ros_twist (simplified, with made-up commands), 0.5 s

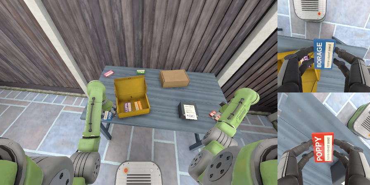R 430 -562 856, 0 0 -100, -55 83 0, 51, tips 18 -34 146, 18 32 146, -18 32 146, -18 -34 146. L 426 199 920, 0 0 -100, 0 100 0, 51, tips 18 34 147, 18 -33 146, -18 -33 146, -18 33 147. Base. Head 0 52. Camera 108 -2 1557, 61 0 -79, 0 -100 0

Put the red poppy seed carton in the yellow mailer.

right_twist: {linear: {x: -0.003, y: 0.186, z: 0.086}, angular: {x: 0.00, y: 0.00, z: -0.30}}
right_gripper: {position: 0.036}
right_thumb: {thumb_x: 0.000, thumb_y: 0.000, thumb_z: 0.000}
right_index: {index_x: 0.000, index_y: 0.000, index_z: 0.000}
right_middle: {middle_x: 0.000, middle_y: 0.000, middle_z: 0.000}
right_ring: {ring_x: 0.000, ring_y: 0.000, ring_z: 0.000}
left_twist: {linear: {x: 0.000, y: 0.000, z: 0.000}, angular: {x: 0.00, y: 0.00, z: 0.00}}
left_gripper: {position: 0.036}
left_thumb: {thumb_x: 0.000, thumb_y: 0.000, thumb_z: 0.000}
left_index: {index_x: 0.000, index_y: 0.000, index_z: 0.000}
left_middle: {middle_x: 0.000, middle_y: 0.000, middle_z: 0.000}
left_ring: {ring_x: 0.000, ring_y: 0.000, ring_z: 0.000}
cmd_vel: {linear: {x: 0.000, y: 0.000}, angular: {z: 0.000}}
head: {pan: 0.00, tilt: 0.00}
